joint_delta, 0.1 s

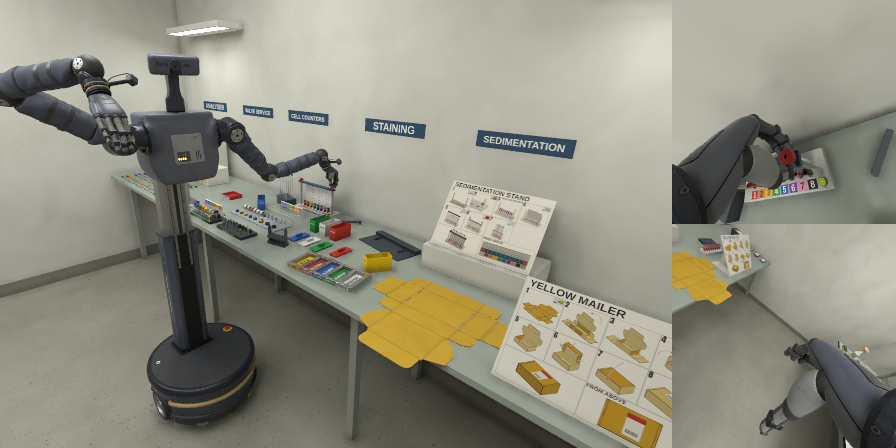R joints 9 120 21 118 109 -69 37, 425 -331 600, 0 0 -100, 100 0 0, 96, tips 15 -12 123, 21 106 124, 4 106 125, -13 107 122, -28 104 102. L joints -14 41 75 70 4 -75 34, 101 850 203, 0 0 -100, 25 -97 0, 17, tips 16 -31 124, 24 -63 126, 6 -62 125, -10 -43 56, -22 -41 51. Torso joints 880. Base. Camera 1573 -670 777, -64 68 -36, 72 69 2

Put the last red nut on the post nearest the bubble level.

Rt500500500 L437495542494680568258485t500483495i498508498m500508497r500500500l501500500
